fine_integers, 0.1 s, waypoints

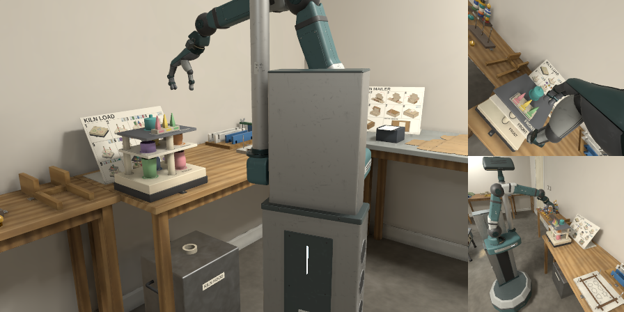R 119 562 1200, 1 0 -100, 12 99 0, 70, tips 15 4 124, 22 89 125, 4 89 126. Base. Camera -1115 -292 1326, 86 45 -25, 46 -89 -3
11904,56155,120028,1955,31305,34,7008,1508,399,12448,2161,8874,12536,387,8939,12558,0,0,0

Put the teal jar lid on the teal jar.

done
